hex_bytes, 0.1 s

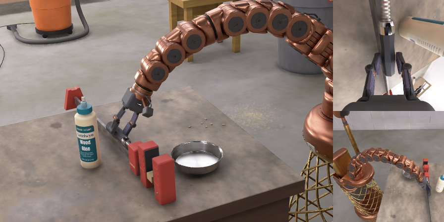R -177 741 1403, -53 84 -12, -76 -53 -38, 34. Camera 812, -2 44 90, 100 4 0

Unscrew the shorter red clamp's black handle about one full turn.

7FB7FF8067297FD820BC9
